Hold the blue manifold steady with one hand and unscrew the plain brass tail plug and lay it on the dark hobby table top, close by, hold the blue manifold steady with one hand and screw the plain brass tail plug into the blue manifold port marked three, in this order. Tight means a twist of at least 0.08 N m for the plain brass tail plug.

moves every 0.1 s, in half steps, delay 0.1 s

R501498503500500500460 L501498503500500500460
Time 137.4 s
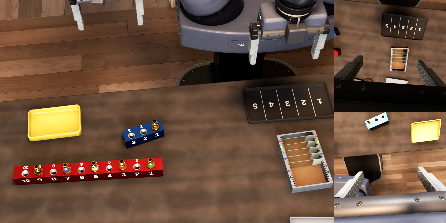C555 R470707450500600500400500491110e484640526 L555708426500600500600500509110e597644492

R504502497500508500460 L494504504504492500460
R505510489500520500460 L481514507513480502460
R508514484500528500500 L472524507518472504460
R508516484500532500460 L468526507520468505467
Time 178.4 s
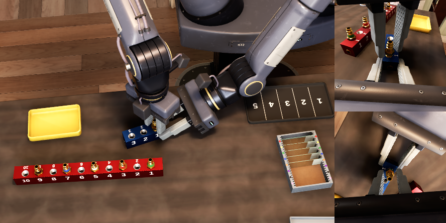C555 R490758420500600501577501436025e461662482 L491764422415541468465500594030e582676461

R502498501500590500500
R504498502500614500500e518486500
R503498504500616500500
R501498503499620502500
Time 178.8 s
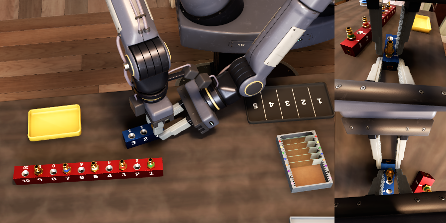C555 R490758420500600501545501411025e463659482 L491764422415541468465500594030e582676461

R502498501499618502500
R502498501500620500500
R501498503500618500500e514490498
R501496503500618500500
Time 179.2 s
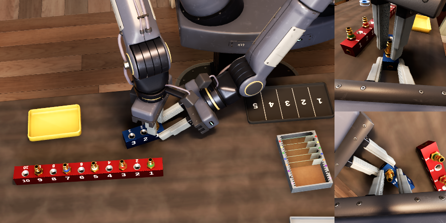C555 R490758420500600500454500411025e468656482 L491764422415541468465500594030e582676461

R501498503500620500500
R504498502500616500500
R502498501500616500500
R502498501500618500500
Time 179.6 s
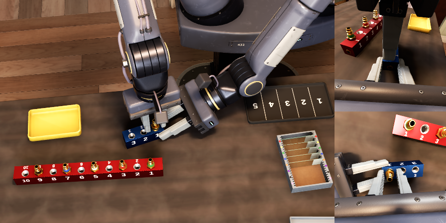C555 R490758420501600500403501475025e472654482 L491764422415541468465500594030e582676461

R501498503500620500500
R501498503500618500500
R501498503499616502500e515496496
R502498501502618501500
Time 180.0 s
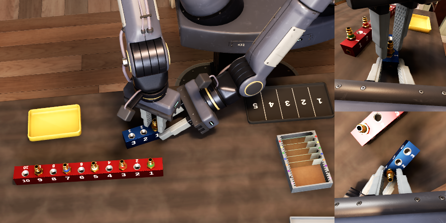C555 R490758420501600499417501555025e476651482 L491764422415541468465500594030e582676461

R501498503502620501500
R502498501500616500500
R501498503499608502475
R501498503499572502500
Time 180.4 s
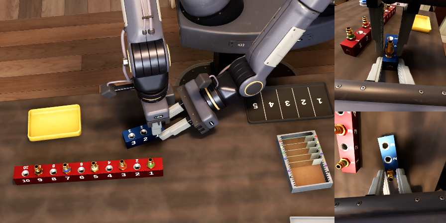C555 R490758420500600500485500599025e480650481 L491764422415541468465500594030e582676461

R503498504500530500500
hold
R502498501500500500500
hold
